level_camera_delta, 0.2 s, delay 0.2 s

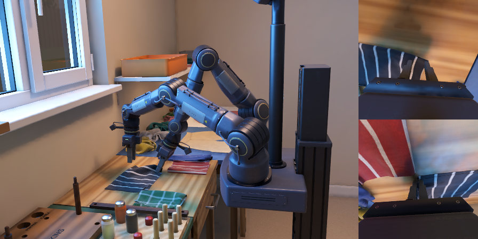R -113 575 1494, -42 90 9, -28 -3 -96, 4. L -240 536 1538, -7 100 -1, 22 2 97, 33. Base. Camera 1353, -1 23 97, 100 4 0

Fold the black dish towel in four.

R500501500501500505501 L500520515500507500500 B500500500
